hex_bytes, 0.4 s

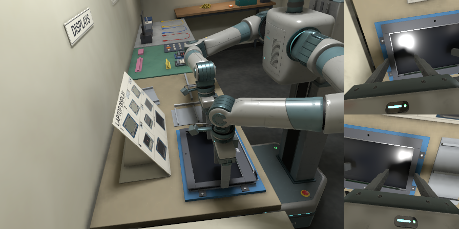R 85 612 796, 1 100 -7, -6 7 100, 91. L 99 612 555, -1 100 8, -6 -8 100, 91. Base. Camera 660, -6 55 84, 99 11 0

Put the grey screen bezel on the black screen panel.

7F881381A8008008004B97F880D81D8008008004C1800800800
